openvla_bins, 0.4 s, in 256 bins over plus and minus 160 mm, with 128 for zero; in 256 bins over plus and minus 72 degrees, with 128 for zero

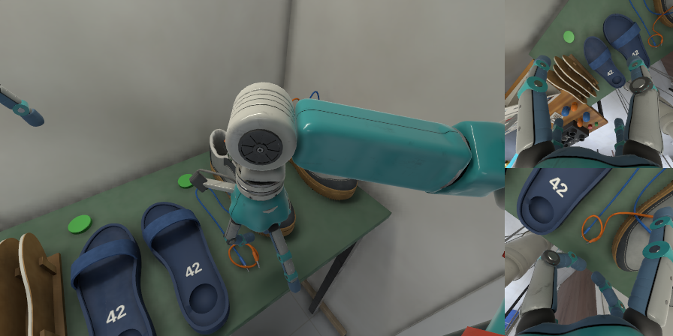R 9 110 395, 0 72 70, 87 -35 36, 15, tips 0 -14 111, 96 0 108, 0 14 111, -96 0 108. L -309 -28 243, 0 71 70, 81 -41 42, 126, tips 0 73 123, 73 0 123, 0 -73 123, -73 0 123. Base. Head -36 44. Camera 463, 0 -71 -70

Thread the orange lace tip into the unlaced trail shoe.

127 155 155 128 128 128 30 128 128 128 128 128 128 128 128 128 128 128 128 128 128 128 128 128 128 255 128 128 128 128 128 128 128 128 128 128 128 128 128 128 128 128 128
